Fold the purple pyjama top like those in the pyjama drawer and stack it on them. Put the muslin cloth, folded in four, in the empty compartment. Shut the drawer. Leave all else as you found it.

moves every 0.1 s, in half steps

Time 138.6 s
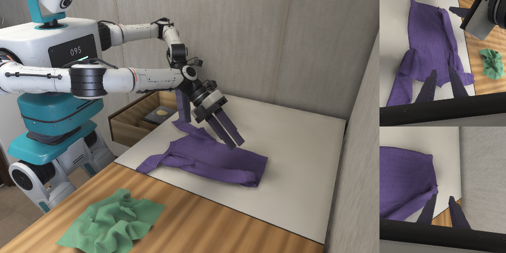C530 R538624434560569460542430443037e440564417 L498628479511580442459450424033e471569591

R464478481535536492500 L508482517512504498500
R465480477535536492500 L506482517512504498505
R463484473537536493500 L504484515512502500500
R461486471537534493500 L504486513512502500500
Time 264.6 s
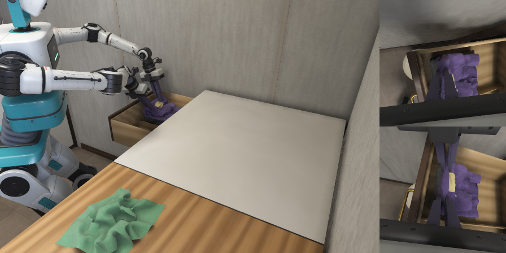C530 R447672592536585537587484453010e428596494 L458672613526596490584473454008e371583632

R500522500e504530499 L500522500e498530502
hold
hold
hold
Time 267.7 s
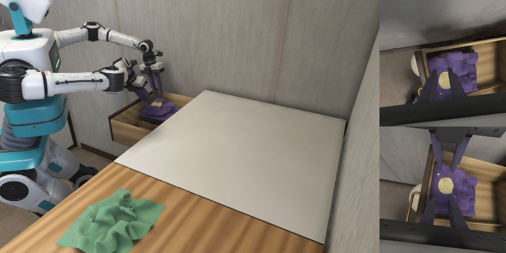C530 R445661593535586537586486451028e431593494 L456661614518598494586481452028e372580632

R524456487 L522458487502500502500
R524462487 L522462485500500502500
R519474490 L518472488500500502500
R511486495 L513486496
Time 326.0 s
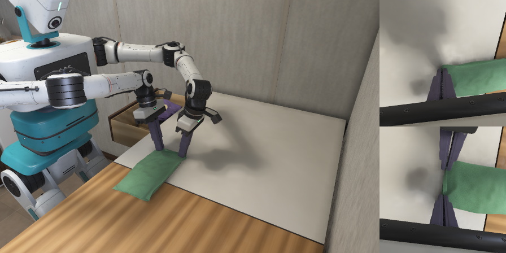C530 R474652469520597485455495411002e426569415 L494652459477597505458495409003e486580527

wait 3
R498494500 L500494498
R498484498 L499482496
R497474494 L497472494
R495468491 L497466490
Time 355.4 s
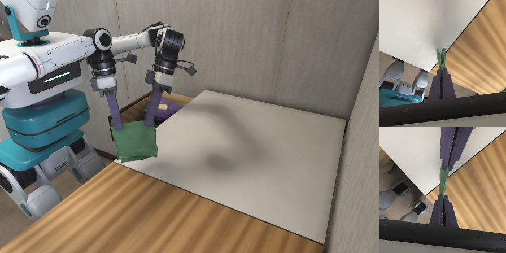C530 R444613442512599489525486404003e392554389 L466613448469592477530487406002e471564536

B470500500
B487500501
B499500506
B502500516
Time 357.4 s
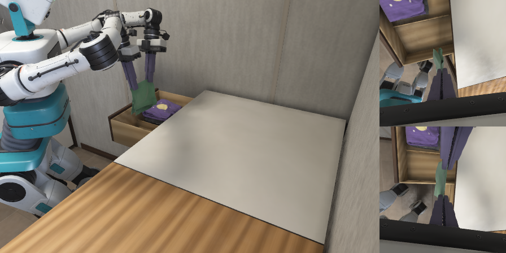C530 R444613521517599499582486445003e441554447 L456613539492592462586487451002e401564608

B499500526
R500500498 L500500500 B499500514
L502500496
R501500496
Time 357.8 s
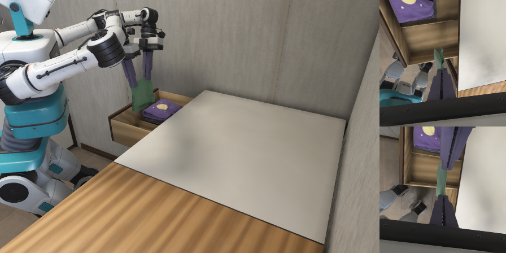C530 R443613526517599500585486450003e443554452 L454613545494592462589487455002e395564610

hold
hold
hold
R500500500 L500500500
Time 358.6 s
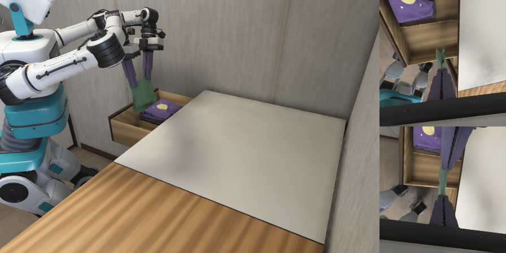C530 R443613525516599500585486449003e443554451 L454613545494592462588487455002e396564610

R517520510 L519520512
R528534516500498500500 L528534520
R534542520 L533542522500498498500
R532548518 L533546522
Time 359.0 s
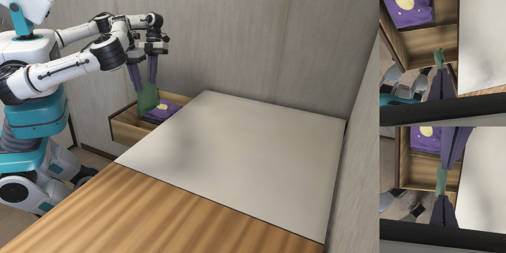C530 R448620529516599500586486450003e444558454 L459620548494592462589487455002e397567609

R526548515500498500500 L528548520
R521550509 L521550513
R514554504 L517550506
R510556499 L514554504500498500500
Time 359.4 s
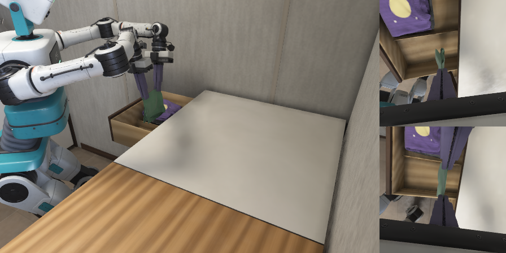C530 R453630531516599501586486451003e445564456 L464630551494592462589487456002e399572607

R508556499 L512556502
R508558499 L510556501
R506560499 L508558501502498498500
R504562499 L506560503
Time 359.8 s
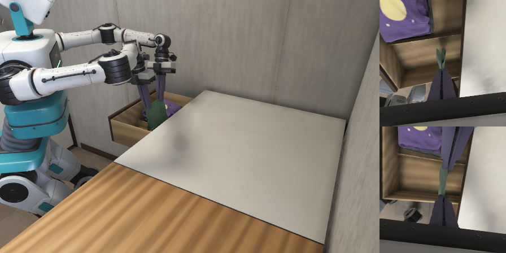C530 R455643531516599501586486451003e446570456 L466643551494592462589487456002e401579606

R502560498 L504558501
R500550498 L504548501
R500538498 L502536500
R500520498 L502518500
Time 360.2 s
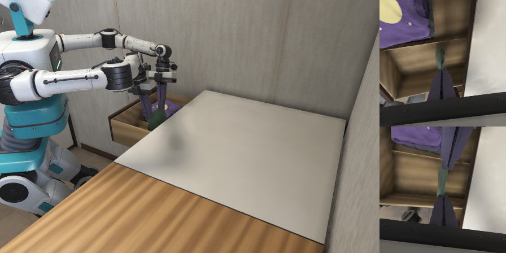C530 R456653531516599501586486451003e447576457 L466654551495592462589487456002e401584605

R498508498
hold
L500498502
hold
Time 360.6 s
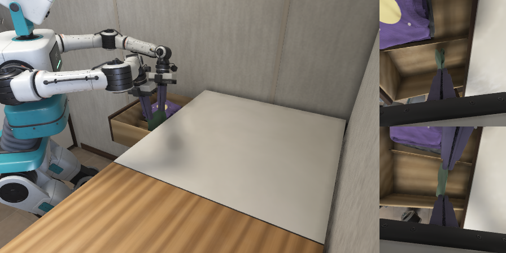C530 R456654531516599501586486451003e447576457 L466654551495593462589487456002e401584605

hold
hold
hold
hold
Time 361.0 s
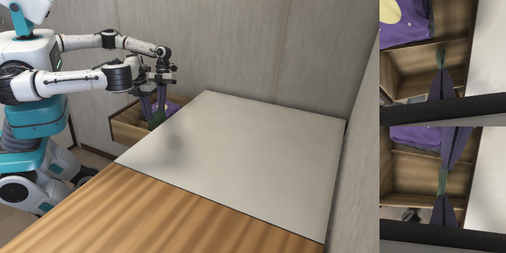C530 R456654531516599501586486451003e447576457 L466655551495592462589487456002e401584605

hold
hold
hold
hold
hold
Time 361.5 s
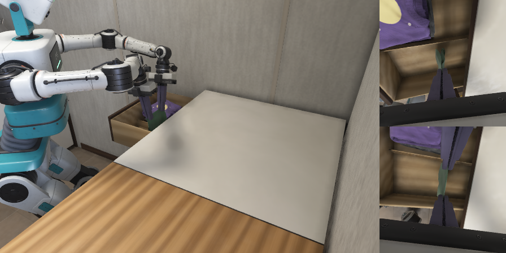C530 R456654531516599501586486451003e447576457 L466655551495592462589487456002e401584605

hold
hold
hold
R502508496 L504506499
R507518495500500500500 L509516495
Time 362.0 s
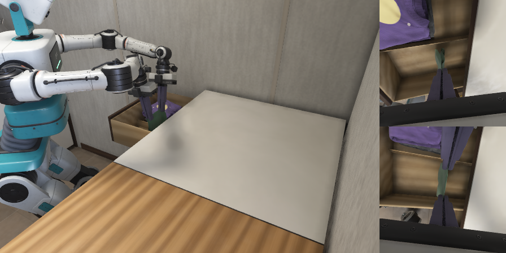C530 R456656531516599501586486451003e447577457 L467656551495592462589487456002e401584605

R511526491 L513526496
R511530491 L513530496
R507532493 L508530497
R502530496 L504528501
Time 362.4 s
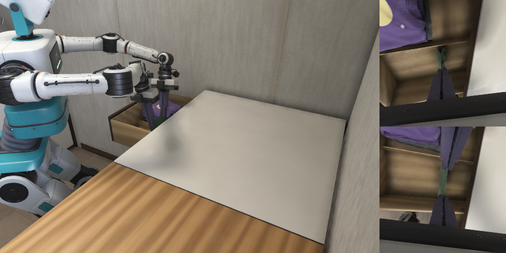C530 R458662530516599501586486451003e447580456 L469662550495592462589487456002e403588602

R498526498 L502522502
R492522501 L496520503
R485516506 L489514509500500500500
R479512509500500502500 L480510514
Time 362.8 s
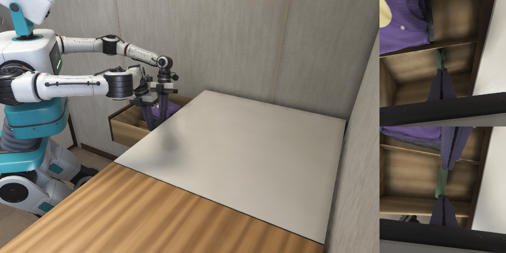C530 R456666531516599501586486451003e447582457 L467666551495592462589487456002e402590602

R472510513 L474508517502500502500
R468510514500498502500 L469508518
R468512516500498502500 L469510518
R468514516500500502500 L471512519
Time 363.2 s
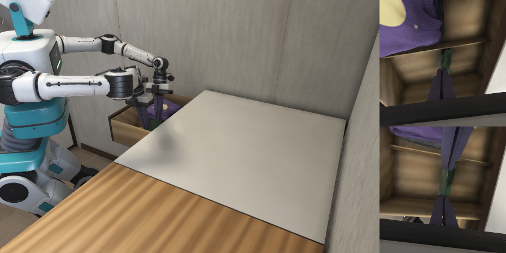C530 R450668535515599502586488451003e446584460 L461669554494593463589488456002e398590608

R470518514500500502500 L473516519502500502500
R470520514502500502500 L472518517
R470522512 L472520517
R470522512500500502500 L474520517500502502500
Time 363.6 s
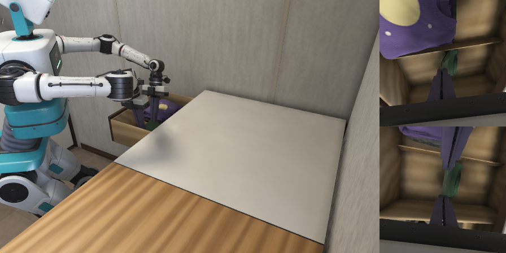C530 R444673538514599503586489451003e445587463 L455673557492593463589490456002e394592613

R474522513 L476522517
R476524511500500502500 L478522515502500500500
R474526511 L478524513
R477528509500500502500 L480524514502500502500
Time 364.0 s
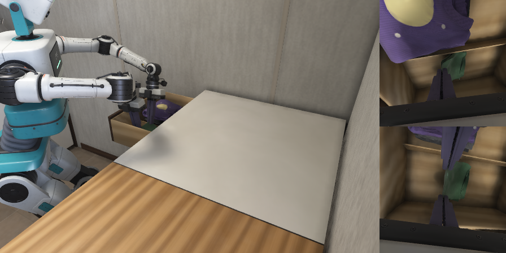C530 R439678541513599503587490451003e444590467 L450678560491593464589491455002e391594616

R481528508502500502500 L482526512
R481528508 L485526510
R483526506500500502500 L487524510502500500500
R485526506499500504500 L487524508
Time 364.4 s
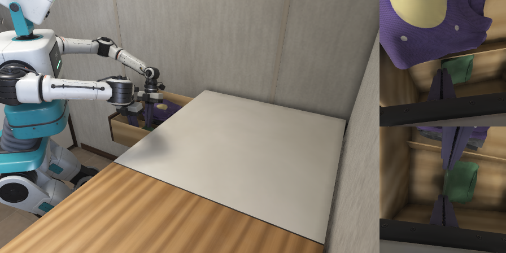C530 R436684543512599504587491451003e442594470 L446684562490593465589492454002e389596617

R487526504e495510507 L491524507502500502500
R490526503 L491524507
R492522501500498502500 L493518505
R494516499 L498512504
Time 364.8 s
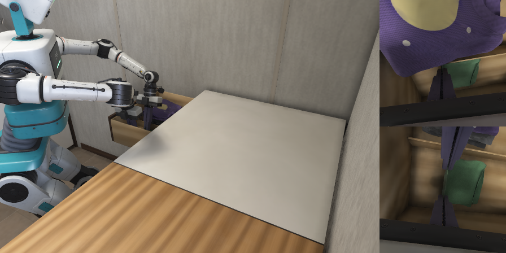C530 R434689543510599504587493451003e441597471 L445689563489593465589493454002e389598617

L500506502
R498502498500500500500
hold
hold
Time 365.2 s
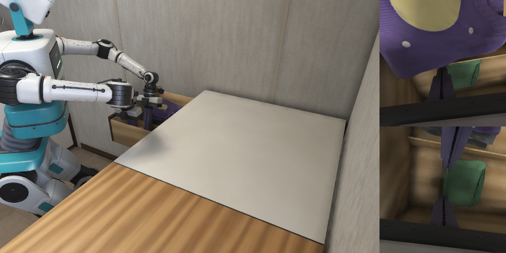C530 R434689543511599505587493451003e441597471 L444689563489593465589493454002e389599617

R498502500500500502510 L502498502502500500510
L500500502502500502500
R496502499502500502500 L500500502
R494500501501500504518 L496498501502502502508
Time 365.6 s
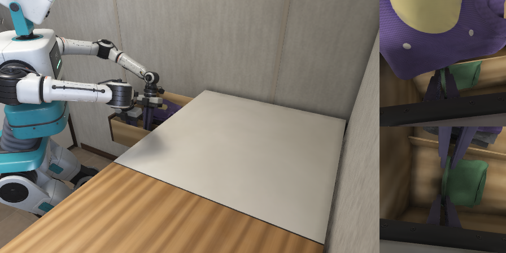C530 R433690544509599505587495451020e441597471 L444690564488593466589495454021e389599616

R494498503 L494498501502502502500
R494498503502500502500 L494498501501502504500
R494498503502500502500 L494498501
R496498501501500504500 L496496501502502502500
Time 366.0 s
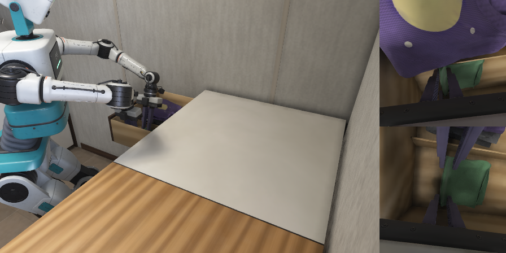C530 R432689544507600506587497451021e441598470 L443689564485593467588497452021e390598616

R493496505 L493494505502500502500
R491492507 L489492507
R485488508 L485490508
R483486510 L483486510
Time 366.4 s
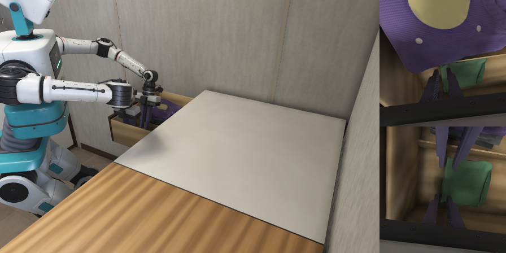C530 R429687546506600506587498451021e441597471 L441687566485593468588498453021e388597618

R485480508 L485480508
R489474507 L489474505
R494466503 L494466503
R498458502 L498458502
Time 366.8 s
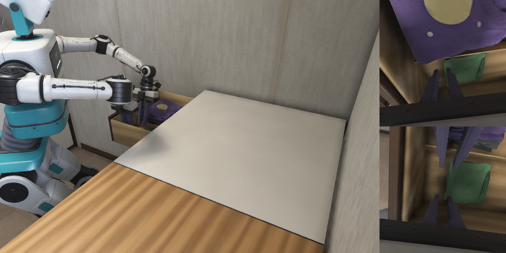C530 R427681547506600507587498451021e441595472 L438681567485593468588498453021e386594621

R502448500 L500448500e499470508
R502442498498500498500 L504440501498500498500
R504434497 L506434501
R504426497 L508428501
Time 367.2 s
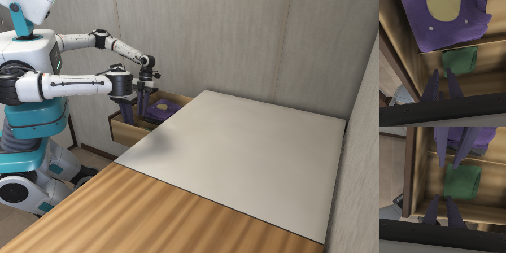C530 R428667546507600506587497451021e443588471 L439667567486593467588496453021e384588623

R509418495498500498500 L512418502498500500500
R511416493 L512414500498498498500
R509426495 L512426500
R507444495 L510444499
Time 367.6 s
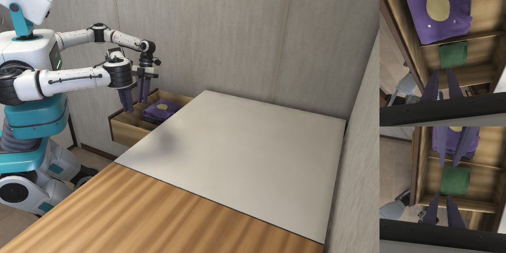C530 R430650545508599506587496451021e444578469 L442650567488593467588495454021e384581624

R504470497 L506470499
R502492498498500500500
hold
hold
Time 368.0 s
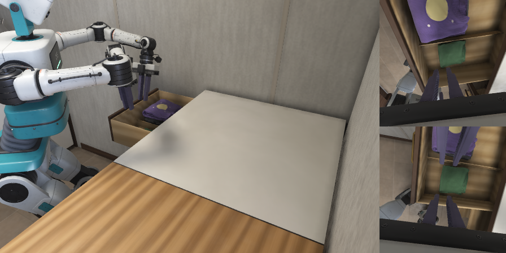C530 R430648545508600505587495451021e444576469 L442648567487593466588495454021e384579624

hold
hold
hold
L502502500
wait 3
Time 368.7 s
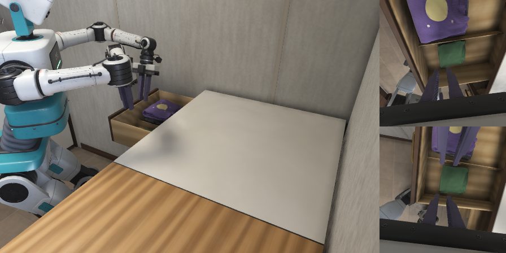C530 R430648545508600505587495451021e444576469 L443648567487593466588495454021e384579624

R495492489500500500504 L490496513501500494500
R491486477500500500511 L476492527500500486495
R489476462498500498500 L462490542501500478500
R487472448496500499518 L455490551501498474492
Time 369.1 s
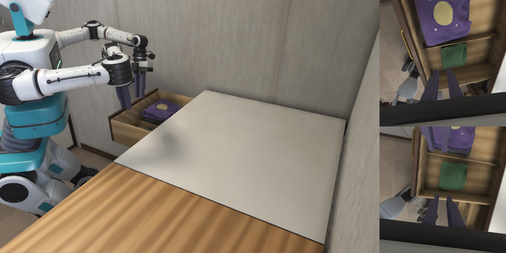C530 R428644539509599504587494451029e445574465 L437647574499594467587485454019e374579630

R488470440 L453492552500498472500
R490472438498500500511 L453496550500500470497
R492474434496500499500e505476448 L453500548500498470500
R495476431496500499512 L454504546500494470500
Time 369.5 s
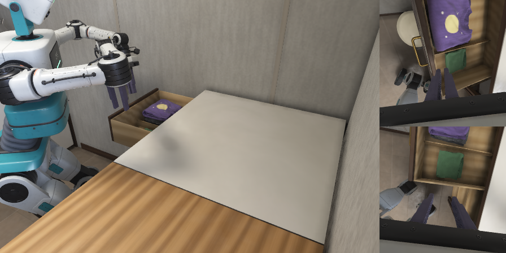C530 R426638525510599503587493452059e446570454 L427646585522592467582464455009e348580639

R502478424496500499500 L453512548500492470500
R506478420496500501513 L454520546500494470500
R510478421496500501500 L460526541500494470500
R510480423494500501509 L471528535500492470491
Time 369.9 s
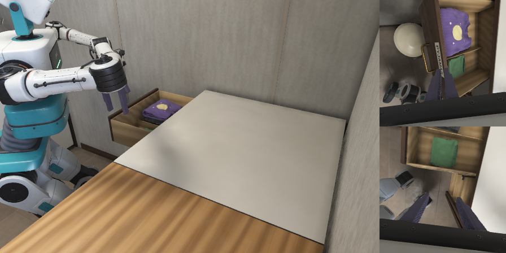C530 R428633508509600501587492452083e446568438 L417651594545584469574446460009e320581638

R509484429 L485530524497492473500
R508486437496500501506 L498534516497496479500
R509486445496500501500 L507540509496498485500
R509488449496500501507 L510546503495498489500
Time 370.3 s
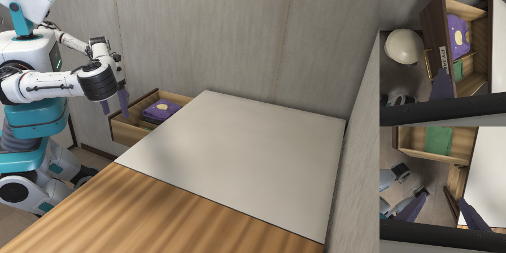C530 R430630494509600498587492452097e443567424 L417659597557576468566434463000e310580636

R508490453496502501500 L512552500495500491500
R508490457496502501503 L514554498495500491500
R506492467 L517548496497500494500
R505496478498500502500 L515536494499500496500
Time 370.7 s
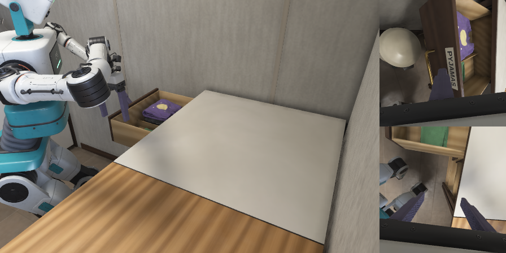C530 R431628486508600497587491452100e440567415 L420669596561571466562430465000e317582637

R503498490 L508518497
L502506500
hold
R500500500
hold
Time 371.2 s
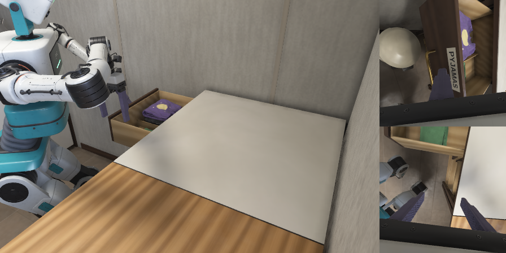C530 R431628485507600496587492452100e439567414 L421671596562571466562429466000e319583638

L504502499
L508504497
L511508493
L513508492
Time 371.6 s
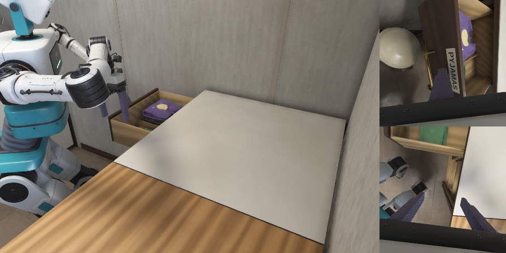C530 R431628485507600496587492452100e439567414 L423672595562571466562429466000e321583638

L517506490
L519504490
L519504490
L520502488
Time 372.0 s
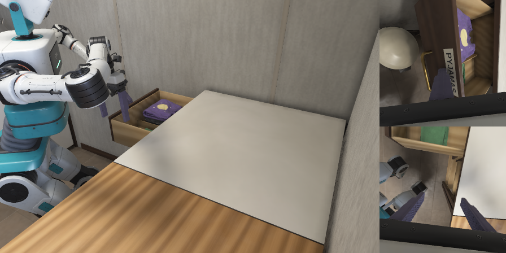C530 R431628485507600496587492452100e439567414 L426673593562571466562429466000e325585639

L524504487
L528504485
L528504483e536506503
L531504482e538504503
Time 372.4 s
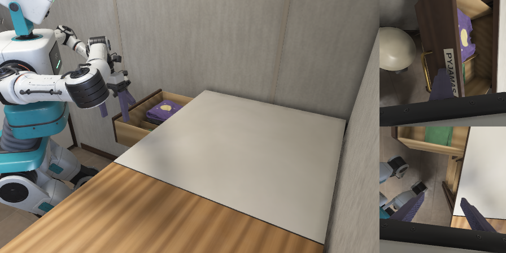C530 R431628485507600496587491452100e439567414 L431673590562571466562429466000e331586640

L535504480
L537504479
L539504477
L543504475
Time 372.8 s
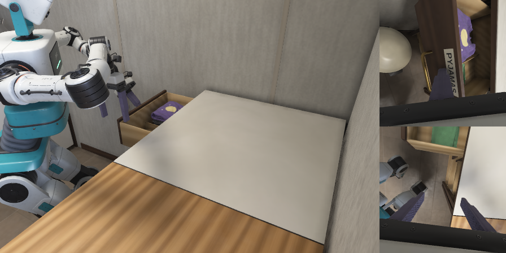C530 R431628485507600496587492452100e439567414 L439673586562571466562429466000e339588640

L546504474
L548502472
L550502472
L552502470
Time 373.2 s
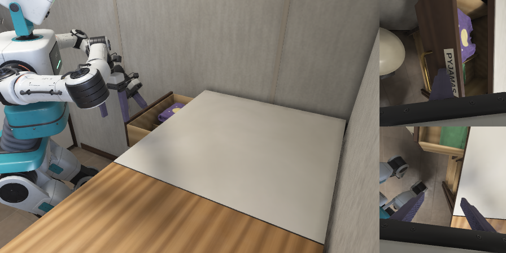C530 R431628485507600496587491452100e439567414 L448673581562571466562430465000e349592638

L552502470
L552502470
L552502470e553510483
L550502470e553506481
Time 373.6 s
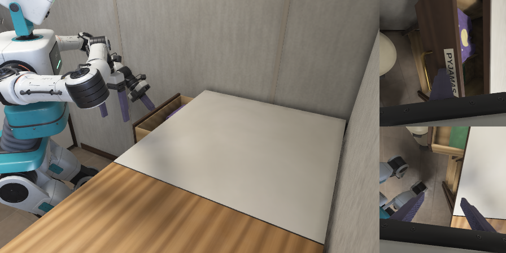C530 R431628485507600496587491452100e439567414 L459673575562571466562430466000e360594635

L550502472e549506480
L548502472e545508480
L546502474e543508479
Re498494498 L543502475e541506479
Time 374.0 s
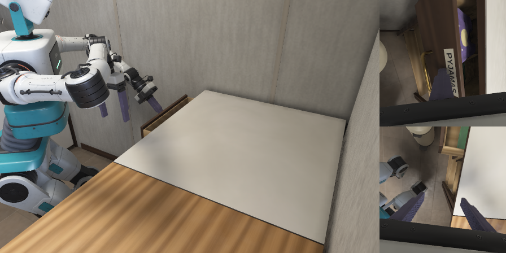C530 R431628485507600496587491452100e439567414 L469673569562571466562430466000e370596631

L539502477e537506479
L537502479e535504478
L535502480
L531502482
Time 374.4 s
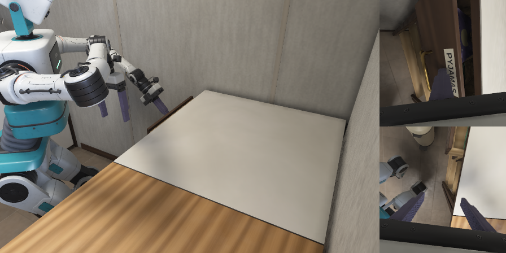C530 R431628485507600496587491452100e439566414 L477673565562571466562430466000e377596626

L528502483
L526502483
L526502485
L524502485
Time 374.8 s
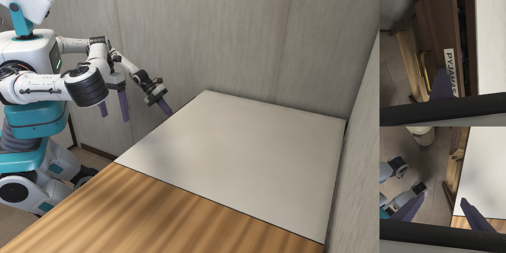C530 R431628485507600496587491452100e439566414 L482673562562571466562430466000e382597623

L520502488
L513502492
hold
L504502497
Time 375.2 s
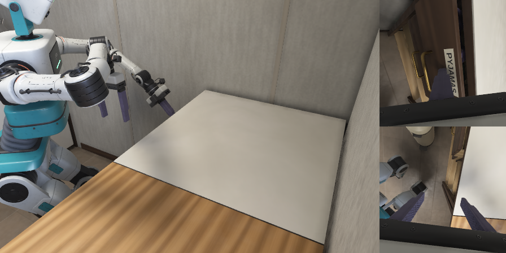C530 R431628485507600496587492452100e439566414 L485673561562571466562429466000e384597621

hold
hold
L506502497
L511500495
L515502492
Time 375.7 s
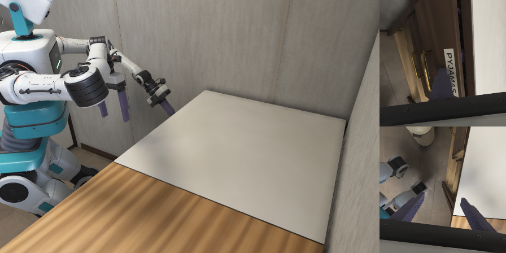C530 R431628485507600496587492452100e439566414 L486673560562571466562430466000e385597621

L520502488
L520502488
L518502488
L515502490e514498488
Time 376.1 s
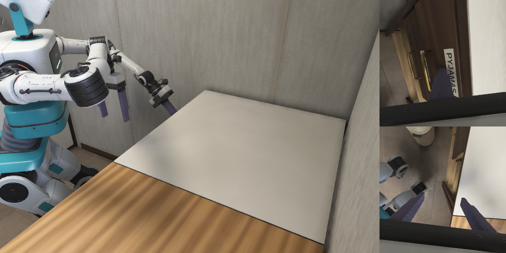C530 R431628485507600496587492452100e439566414 L489673558562571466562430466000e387598618

L513502492e513496490
L511502491e509500491
L509502493e509500491
L509502495
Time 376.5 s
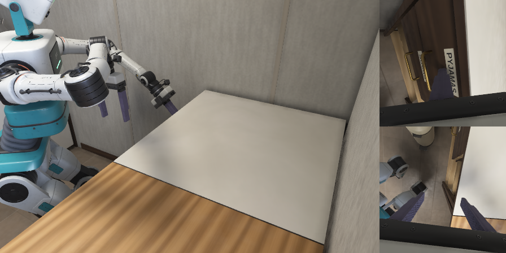C530 R431628485507600496587491452100e439566414 L491673557562571466562430466000e390597616

L509502495
L511502493
L513502494
hold
hold
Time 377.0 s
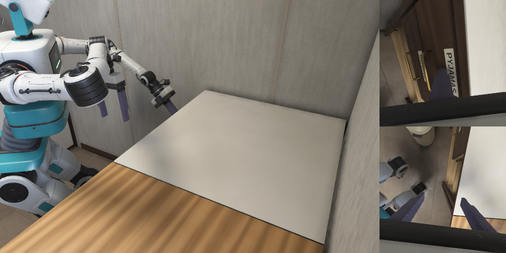C530 R431628485507600496587491452100e439566414 L491673557561571466562430465000e390597616

L513502492498500498500
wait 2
L500500502
L487498510500500500500
L469494518
